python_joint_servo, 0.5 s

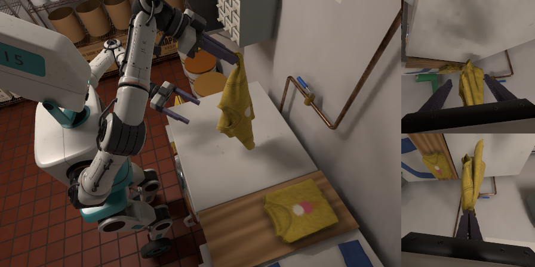R joints 142 12 -98 63 88 -97 64, 579 -132 510, 71 -26 -65, 34 94 0, 3. L joints 82 56 -89 139 26 -42 64, 461 18 179, 65 -67 -36, 72 69 1, 99. Torso joints 342. Base. Camera 333 -638 947, 13 57 -82, 92 -37 -11
right.servo_j([2.477, 0.204, -1.717, 1.106, 1.533, -1.694, 1.124])
right.gripper.move(0.003)
left.servo_j([1.423, 0.976, -1.546, 2.426, 0.448, -0.730, 1.112])
left.gripper.move(0.099)
torso.move(0.342)
base.move(0.000, 0.000, 0.000)

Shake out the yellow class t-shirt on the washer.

right.servo_j([2.461, 0.041, -1.786, 0.892, 1.490, -1.814, 1.226])
left.servo_j([1.279, 0.779, -1.530, 2.423, 0.142, -0.961, 1.283])
left.gripper.move(0.094)
